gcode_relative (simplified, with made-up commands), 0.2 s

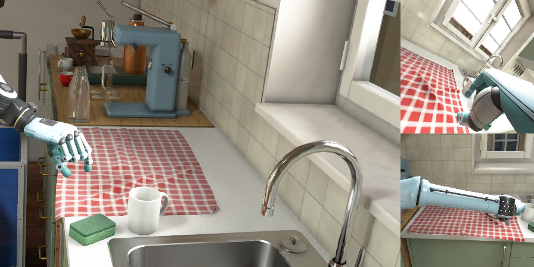R 902 410 100, 17 38 -91, 42 80 42, 24, tips 18 26 148, 18 84 149, 7 52 88, -12 48 78, -25 46 70. Camera 2249 284 711, -89 30 -34, 28 95 11

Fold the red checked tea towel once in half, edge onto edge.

G91 G1 X14.1 Y-24.3 Z0.5 A5.5 B-3.7 C3.9 S25.8
M100 (thumb) 0.3 0.4 -1.0
